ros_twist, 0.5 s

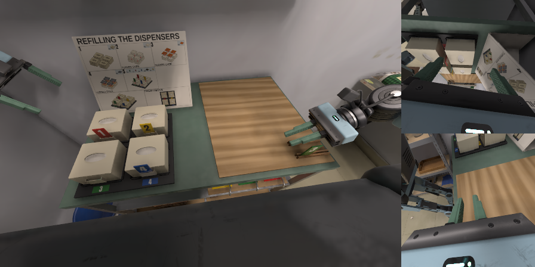R 367 -316 961, 1 83 -56, 100 -1 1, 22. L 592 428 1026, 0 -57 -82, 98 -15 10, 110. Base. Head -8 55. Camera 184 -10 1303, 57 -8 -82, -14 -99 0

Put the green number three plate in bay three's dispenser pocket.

right_twist: {linear: {x: -0.041, y: -0.188, z: -0.009}, angular: {x: -0.01, y: 0.00, z: 0.00}}
right_gripper: {position: 0.022}
left_twist: {linear: {x: 0.000, y: 0.000, z: 0.000}, angular: {x: 0.00, y: 0.00, z: 0.00}}
left_gripper: {position: 0.110}
cmd_vel: {linear: {x: 0.000, y: 0.000}, angular: {z: 0.000}}
head: {pan: 0.00, tilt: 0.00}
